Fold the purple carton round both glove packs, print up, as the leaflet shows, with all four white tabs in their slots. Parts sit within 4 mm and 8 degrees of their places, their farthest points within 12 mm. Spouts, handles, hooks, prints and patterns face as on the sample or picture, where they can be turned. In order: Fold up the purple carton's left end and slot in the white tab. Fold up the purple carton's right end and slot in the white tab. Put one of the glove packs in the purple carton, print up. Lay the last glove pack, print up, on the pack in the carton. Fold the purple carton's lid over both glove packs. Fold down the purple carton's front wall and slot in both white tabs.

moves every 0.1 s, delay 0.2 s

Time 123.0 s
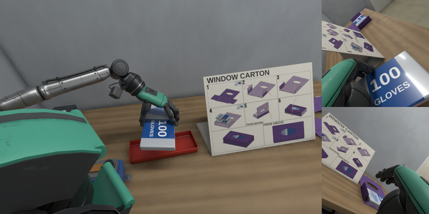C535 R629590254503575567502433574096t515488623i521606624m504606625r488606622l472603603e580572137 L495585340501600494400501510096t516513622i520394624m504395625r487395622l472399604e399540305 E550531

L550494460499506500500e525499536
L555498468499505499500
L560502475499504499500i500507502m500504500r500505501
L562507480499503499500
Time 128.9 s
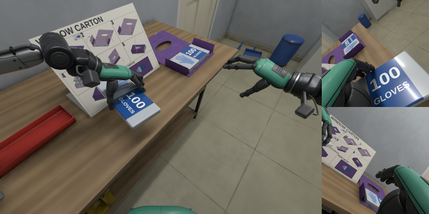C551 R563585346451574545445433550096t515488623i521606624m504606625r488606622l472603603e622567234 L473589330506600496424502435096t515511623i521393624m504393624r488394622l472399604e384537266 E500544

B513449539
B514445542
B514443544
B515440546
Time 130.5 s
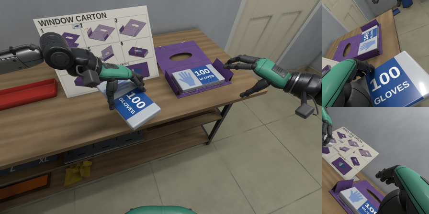C551 R563584346451574545445433550096t515488623i521606624m504606625r488606622l472603603e620567233 L473589330506600496424502435096t515511623i521392623m504393624r488394622l472399604e383537268 E500544

B520423559
B519423559
B520425558
B520425558
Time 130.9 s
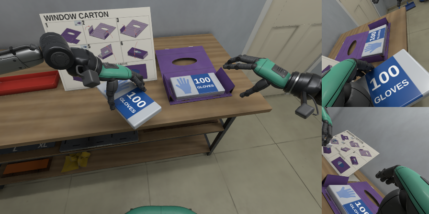C551 R562585346451574545445433550096t515488623i521606624m504606625r488606622l472603603e623567236 L473589330506600496424502435096t517509623i520391623m504392624r487393622l472399604e386537266 E500544

Lt495489501r501508502 B519426557
B518427556
B518429555
B518430554
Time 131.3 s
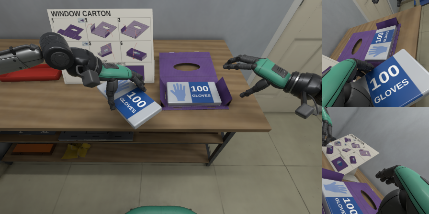C551 R563585346451574545445433550096t515488623i521606624m504606625r488606622l472603603e623567235 L473589330506600496424502435096t517509623i520391623m504392624r487393622l472399604e385537266 E500544

B518432552
B517434550
B516436549
B515438547
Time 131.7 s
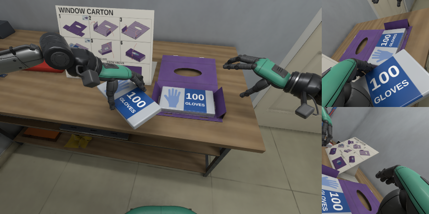C551 R562585346451574545445433550096t515488623i521606624m504606625r488606622l472603603e623567235 L473589330506600496424502435096t516509623i520391623m504392624r487393622l472399604e385537266 E500544

B514441545
B514445543
B513448541
B512451538
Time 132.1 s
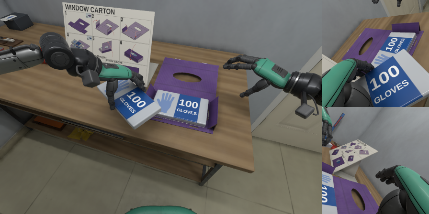C551 R562585346451574545445433550096t515488623i521606624m504606625r488606622l472603603e619567233 L473589330506600496424502435096t516509623i520391623m504392624r487393622l472399604e382537268 E500544

B511453535
B510457533
B509461530
B508465527
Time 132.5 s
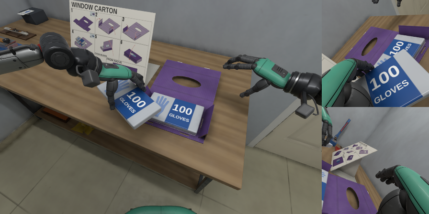C551 R562585346451574545445433550096t515488623i521606624m504606625r488606622l472603603e620567232 L473589330506600496424502435096t516509623i520391623m504392624r487393622l472399604e382537267 E500544

B507468524
B506472521
B505476518
B504481515
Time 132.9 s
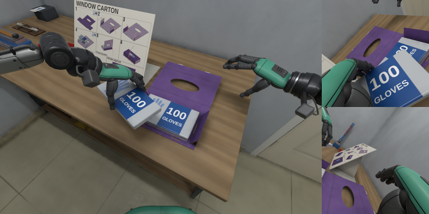C551 R563585346451574545445433550096t515488623i521606624m504606625r488606622l472603603e621567233 L473589330506600496424502435096t516509623i520391623m504392624r487393622l472399604e384537267 E500544

B503485512
B503489508
B502493505
hold
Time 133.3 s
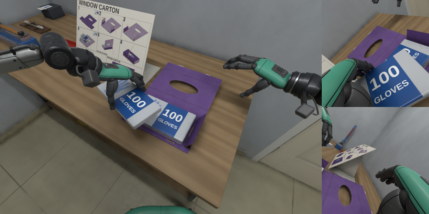C551 R562585346451574545445433550096t515488623i521606624m504606625r488606622l472603603e620567233 L473589330506600496424502435096t516509623i520391623m504392624r487393622l472399604e383537267 E500544

hold
hold
hold
hold
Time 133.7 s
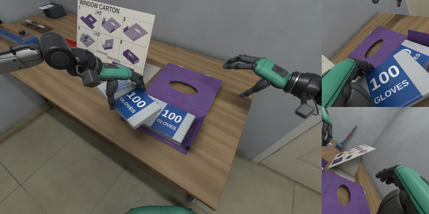C551 R563585346451574545445433550096t515488623i521606624m504606625r488606622l472603603e620567232 L473589330506600496424502435096t516509623i520391623m504392624r487393622l472399604e383537267 E500544

hold
hold
hold
hold
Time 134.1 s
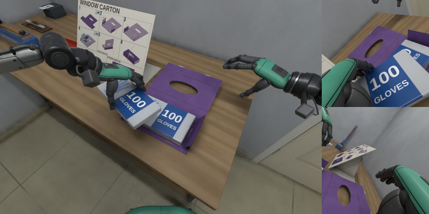C551 R563585346451574545445433550096t515488623i521606624m504606625r488606622l472603603e620567232 L473589330506600496424502435096t516509623i520391623m504392624r487393622l472399604e383537267 E500544

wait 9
L506501500500498500500
L515502499500495500500
L528505498500492500500
L539507498500488500500
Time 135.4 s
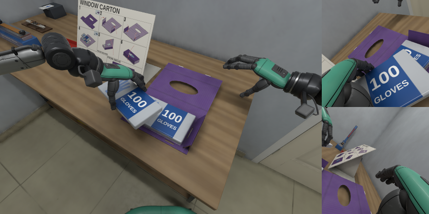C551 R563585346451574545445433550096t515488623i521606624m504606625r488606622l472603603e620567232 L477590330506600496427502432096t516509623i520391623m504392624r487393622l472399604e384537269 E500544

L545509498500486500500
L546510498500486500500
L541513498500487500500e533508529
L533514498501490500500
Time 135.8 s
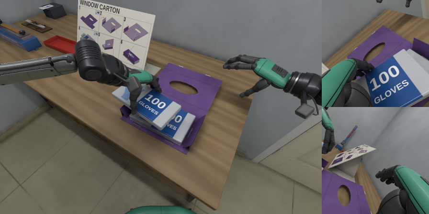C551 R563585346451574545445433550096t515488623i521606624m504606625r488606622l472603603e620567232 L492593330507600497439502421096t516509623i520391623m504392624r487393622l472399604e394540281 E500544

L521512498501493500500
L511510498
L504505499
L501501500500500499500
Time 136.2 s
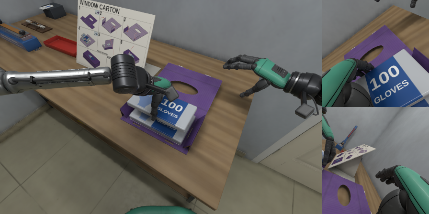C551 R562585346451574545445433550096t515488623i521606624m504606625r488606622l472603603e620567232 L502599329507600498448502415096t516509623i520391623m504392624r487393622l472399604e403544287 E500544

L500499500
hold
hold
hold
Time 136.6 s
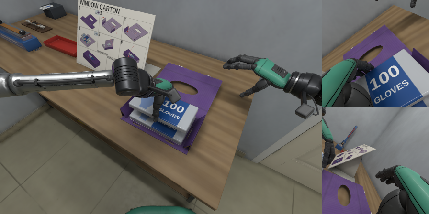C551 R563585346451574545445433550096t515488623i521606624m504606625r488606622l472603603e620567232 L502599329508600498448503415096t516509623i521391623m504392624r487393622l472399604e403544287 E500544

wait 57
Lm501505501
hold
L500500500
L499503500499500500500
L498508500498500500500
L498515501498501500500
L499520501498501499500
L499519500
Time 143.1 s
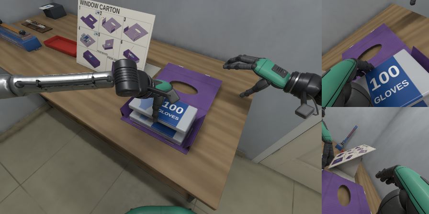C551 R563585346451574545445433550096t515488623i521606624m504606625r488606622l472603603e620567232 L502604329508600496447501415096t516509623i521391623m504392624r488393622l472399604e403545287 E500544

L499515499
L500509499
L500506500t497494501i500507502m500503500r500505502
Lt500498500i500502500m500501500r500501500
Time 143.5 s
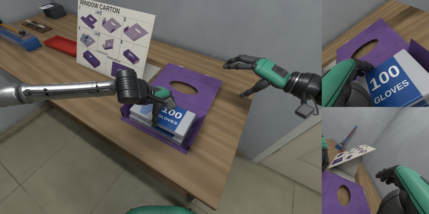C551 R563585346451574545445433550096t515488623i521606624m504606625r488606622l472603603e620567232 L502609329508600495447500415096t516509623i521391623m504392624r488393622l472399604e403549286 E500544

L500501500t500501500i500499500m500499500r500499500l500499499
Li500499499m500499499r500499499l500498499
Lt500501500i500499499m500498499r500499499l500497498
Li500498498m500498498r500498498l500497498
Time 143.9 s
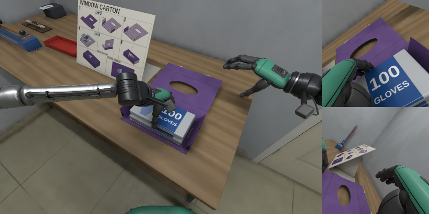C551 R563585346451574545445433550096t515488623i521606624m504606625r488606622l472603603e620567232 L502610329508600495447501415096t516513622i521389622m504390623r487391621l472398603e403549286 E500544

Lt500504498i500494496m500493495r500494496l500493495
Lt499513493i500489492m500489492r500488492l500490493
Lt500518489i500487490m500484489r500486490l499487490
Lt499514491i500490492r500492494l498487488
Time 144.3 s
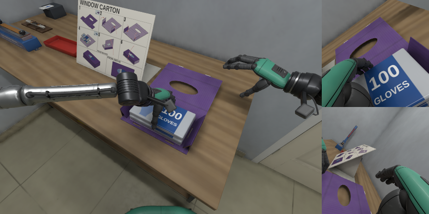C551 R563585346451574545445433550096t515488623i521606624m504606625r488606622l472603603e620567232 L502610329508600495447500415096t516519620i521383617m504383618r487384616l472390598e403549286 E500544

Lt498506495i500496497m500494496r500496496l499493493
Lt499501498i500501501m500500501
Lm500503503r500499499l500501501
Lt501499500
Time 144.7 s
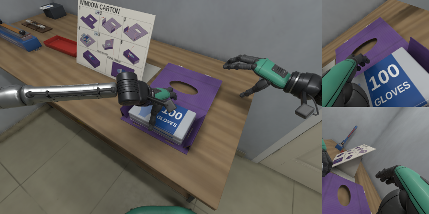C551 R563585346451574545445433550096t515488623i521606624m504606625r488606622l472603603e620567232 L502610329508600495447500415096t514532611i521374610m504372611r487375609l471378588e403549286 E500544

Lm500502501
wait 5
L500498500
L500492500
L500483500e499489502
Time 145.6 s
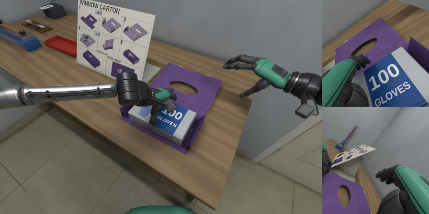C551 R563585346451574545445433550096t515488623i521606624m504606625r488606622l472603603e620567232 L502609329508600495447500415096t515531611i521376612m504375613r487375609l471379589e403549286 E500544

L500472500e498483502
L500466499
L500470500
L500481499
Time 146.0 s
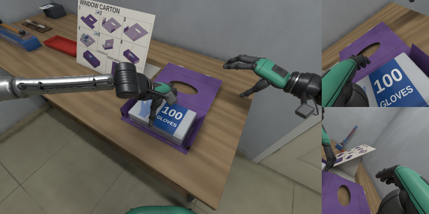C551 R563585346451574545445433550096t515488623i521606624m504606625r488606622l472603603e620567232 L502598329508600495447501415096t515531611i521376612m504375613r487375609l471379589e402544287 E500544

L500491500
hold
hold
hold
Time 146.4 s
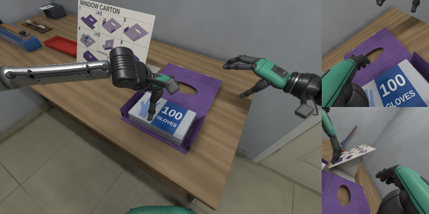C551 R563585346451574545445433550096t515488623i521606624m504606625r488606622l472603603e620567232 L502595329508600495447500415096t515531611i521376612m504375613r487375609l471379589e402542287 E500544

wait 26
Rt503501501i500501500
Rt526517503i501508496m500506499r500502499
Rt553547493i503523487m500519496r499511496l498504497
Rt555575474i505533478m501531489r497525488l495507495
Rt525587456i505528478m501536480r496525486l491514489
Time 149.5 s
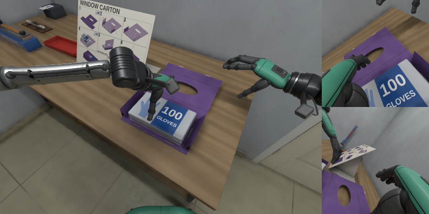C551 R563585346451574545445433550088t558517622i523619618m504620623r487614619l471604602e620567232 L502595329508600495447500415096t515531611i521376612m504375613r487375609l471379589e402542287 E500544

Rt487572458i503516485m501522487r496519487l490518484
Ri501506493m500513489r498510492
Rt484516491r499506495l496507492
Rt495503500i499489506m500498501r500501499l499501498
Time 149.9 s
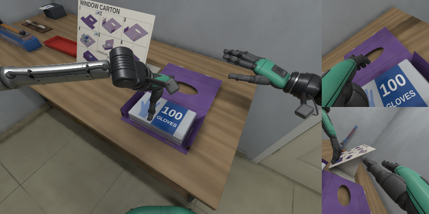C551 R563585346451574545445433550029t560601576i526639603m504651605r483639604l461622587e620567232 L502595329508600495447500415096t515531611i521376612m504375613r487375609l471379589e402542287 E500544

Rt502498502i498466511m500473514r501485508l500495504
Rt501497503i497449504m500449513r503461512l504476512
Rt507494503i498460495m500445502r503451504l506460508
Rt503497502m500466495r502462496l506459498
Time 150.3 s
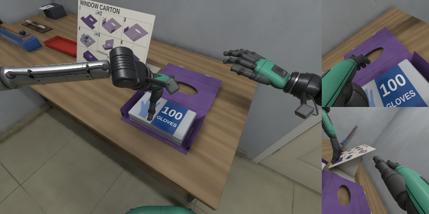C551 R563585346451574545445433550000t559600578i523594612m504610619r485610614l463605597e620567232 L502595329508600495447500415096t515531611i521376612m504375613r487375609l471379589e402542287 E500544

Rt504496501i500493497m500486496r501478492l503474493
Ri500496498m500494497l501488496
Rl501495498
R499500501500501500500l501498499 L499499500500501500500t500497503i500504504m500504504r500503503l501503503
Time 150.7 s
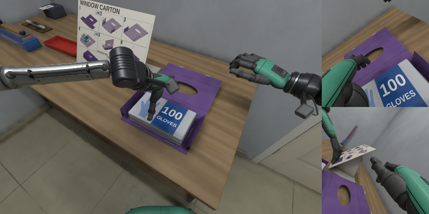C551 R563585346451574545445433550000t563596579i523581606m504586612r487579606l468570592e620567232 L502595329508600495447500415096t515531611i521376612m504375613r487375609l471379589e402542287 E500544

R497501504499502500500 L497499499501502500500t500492506i500510508m500510508r500509507l501508507
R493504510498505501500 L494500498502504499500t500489507i500513509m500512509r500511508l501509508
R487507518496510501500 L490500497504507497500t500491505i500515509m500513508r500512508l501509508
R484508521495513501500 L488500497505508496500i500514507m500514505r500512506l500510508
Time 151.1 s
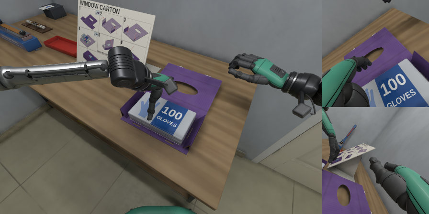C551 R561586349453575546448434554000t564595579i523580605m504585611r487579606l468569591e620567234 L500595329509600497443502418096t515522618i521386620m504386622r487384616l472388596e401542286 E500544

R486506519496512501500 L488500496505508496500t500497502i500514504m500514503r500512504l500510507
R488505516497510501500e503487516 L489501496504507497500t500495503i500512502m500512501r500511502l500510506
R489505514497509501500e500491517 L490500497503507498500t500493504i500510500m500511500r500510501l501508504
R489505514497508501500e497498516 L491500497503507498500t500490504i500510500m500512500r500512500l501509504
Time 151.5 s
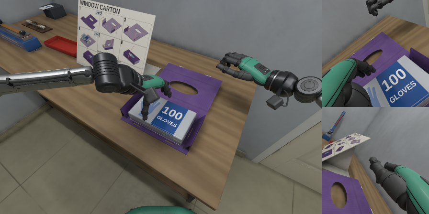C551 R556589357460578548458438566000t564595579i523580605m504585611r487579606l468568591e621561241 L496595328514599502435511425096t515516621i521404626m504403625r487399621l472400605e394542280 E500544

R488505515497509501500e491513514 L490500497504507497500t500487503i500510500m500512500r500512500l500509504
R488506517496510501500e482531511 L489501497504508497500t500488501i500510500m500511500r500512500l500507503
R489506518496512501500e475540510 L488501497504508497500t500489500i500503500m500505500r500505500l500508501
R488507522495514501500 L486500497505510496500t500491500i500504500m500503500r500505500l500505500
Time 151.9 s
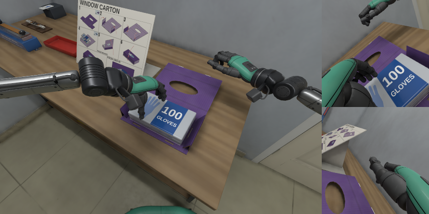C551 R551592362464580548466441573000t564595579i523580605m504585611r487579606l468568591e618565247 L492595327517598505429516432071t515502625i521416626m504416625r487413622l472410609e389542275 E500544

R485510527494517501500 L483501495507512495500t500489500m500502500r500504500l500504500
R482512531493520501500 L481501494508513494500t500500499i500501500m500501500l500502500
R481513533493521501500 L480502493508513493500t500492499i500505499m500504499
R480513533493520501500 L482505493509512492500t500499500i501500500m500501500
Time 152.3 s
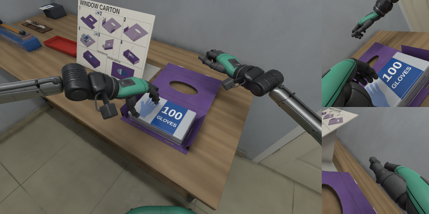C551 R544597374475584548488448585000t564595579i523580605m504585611r487579606l468568591e601584255 L485595325526596511419528448059t515493624i521419626m504419625r487419622l473417609e382541266 E500544

R480513532492519501500 L486508493510510490500t500495500
R479513532492519501500e447506532 L493511492510505488500i500498500m500498500
R479513532493519501500e448498532 L499513491509500486500m500499500
R479512530493518500500e456490532 L503514492507497487500
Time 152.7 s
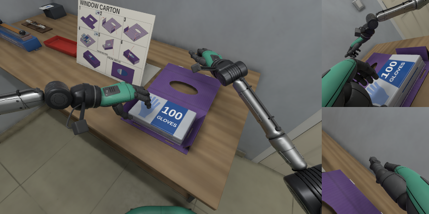C551 R537601385484588544509457590000t564595579i523580605m504585611r487579606l468568591e578591267 L481598322540590519419544461053t515488624i521419626m504420625r487419622l473417609e378543257 E500544

R481511526494515500500e468482531 L504513493506497490500
R485509522495512500500e478479527 L504511494505497492500
R490506516497509500500e482483519 L503508495503498494500
R494503509498506500500 L502505497502498496500
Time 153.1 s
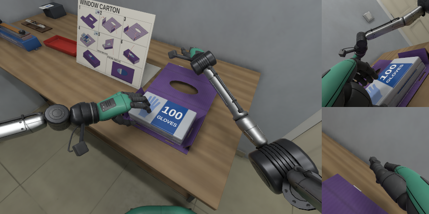C551 R530606396493592539529465589000t564595579i523580605m504585611r487579606l468568591e564585279 L483602320553580528429560463053t515487624i521419625m504419625r487419622l473417609e377555248 E500544

R497502504 L501502499
hold
hold
hold
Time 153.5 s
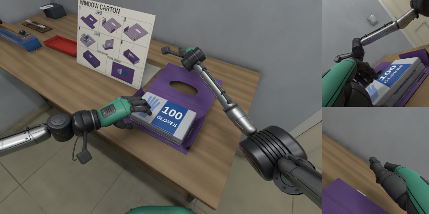C551 R529607399495593537534466588000t564595579i523580605m504585611r487579606l468568591e560582282 L484604320555578530432563462053t515487624i521419625m504419625r487419622l473417609e378560245 E500544

R500500499
hold
L500500499
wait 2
R501504501 L500501499
R501510502 L501503498501499498500
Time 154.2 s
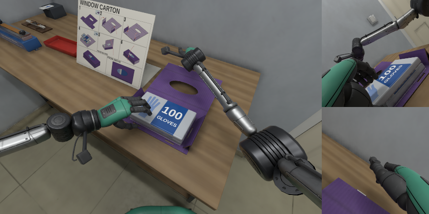C551 R529607399495593537534466588000t564595579i523580605m504585611r487579606l468568591e560582282 L484604319555578530432563462053t515487624i521419625m504419625r487419622l473417609e378560245 E500544

R502519504 L502507498503497496500
R502525504 L500510498504496495500
R501528503 L499513498504496494500
R500526500 L498514499503496495500
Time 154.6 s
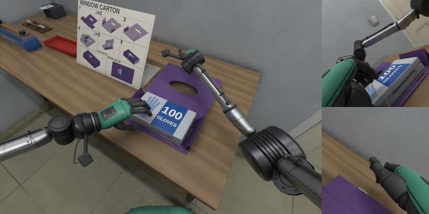C551 R530612400495593537534466588000t564595579i523580605m504585611r487579606l468568591e559582282 L484605319557575533435566462053t515487624i521419625m504419625r487419622l473417609e380567240 E500544

R498520496 L499514500502497496500
R495512491 L500511501e512520486
R492505488 L501507501501500499500e509513491
R492502486 L500504500e505507496
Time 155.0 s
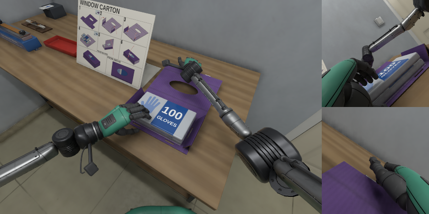C551 R529622399495593538534466588000t564595579i523580605m504585611r487579606l468568591e558584280 L484611319560570539441572462053t515487624i521419625m504419625r487419622l473417609e386578232 E500544

R494499489 L501503500e502503499
R496500492 Lt499504501e501502500
R497494496i500499499 L501502501
R497489496499500500500 Lt500506501
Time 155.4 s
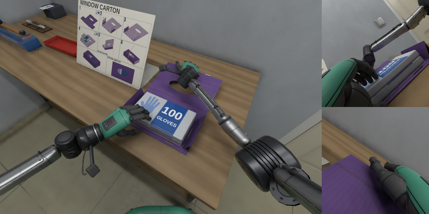C551 R526622395495592538534466588000t564595579i523582605m504585611r487579606l468569591e559587277 L484611319560569539442572463049t515483624i521419625m504419625r487419622l473417609e386579231 E500544

R496478495498500501500i500497499e508497503 Lt499507501
R495469494498500501500l500498500e514492507
R493463490498499501500i501496500e516490507 Lt499508500
R491459486497499502500e516489508 Lt499509500
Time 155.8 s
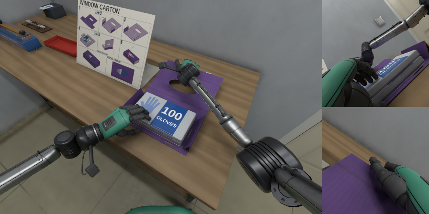C551 R526616393494593536534469588000t564595579i523582605m504585611r487579606l468570591e562585279 L484611319560570539441572462049t516483624i521419625m504419625r487419622l473417609e386578231 E500544

R488456481496499503500e512490507 Lt499510500
R485454477495499504500i500497500 L501503501500500499500
R483454473494498505500 Lt499511500
R482455471493498505500i500497499l500499500 Lt498511500
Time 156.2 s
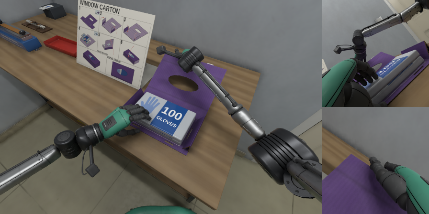C551 R521598386490595531535475590000t564595579i523581605m504585611r487579606l468569591e566582281 L484611319560569539442572462050t516484624i521419625m504419625r487419622l473417609e386579231 E500544

R481459468492498505500e500489509
R479462465490497505500e503485512 Lt498512500
R477467462489496505500i500498500e500487511
R475471460489496506500e498487511
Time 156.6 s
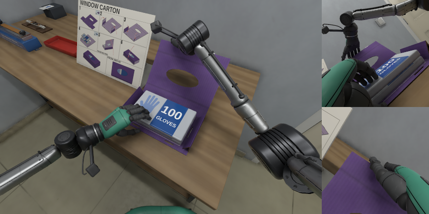C551 R515583375483596522534485593000t564595579i523580604m504585611r487579606l468568591e566578284 L484611319561569539442572462051t515485624i521419625m504419625r487419622l473417609e387579231 E500544

R474476458488497506500t499501500l500500499e500485510 Lt499512500
R475482457488497505500e501484510 Lt499513500
R474487456488496504500t499501501l500501500e501484510
R473492455487496504500t500500501e503483510 Lt498513500
